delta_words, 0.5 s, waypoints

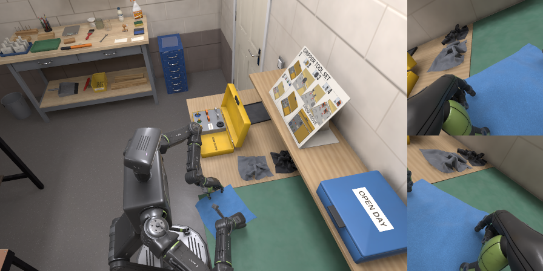R 86 1363 635, -12 97 19, 86 0 51, 44, tips 15 6 125, 15 87 126, 7 44 75, -10 41 66, -21 39 59. L -6 1363 806, 11 98 -19, -87 0 -50, 44, tips 15 -7 124, 15 -87 125, 6 -43 75, -10 -40 66, -21 -39 59. Base. Camera 1397, -4 73 68, 100 6 0

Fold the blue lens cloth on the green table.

R down 6 away 1 tipaway 0 close 1t499500500i500500500m500500500r500500500l500500500 L left 4 down 6 near 2 tipright 1 close 1t500500500i500500500m500500500r500500500l500500500
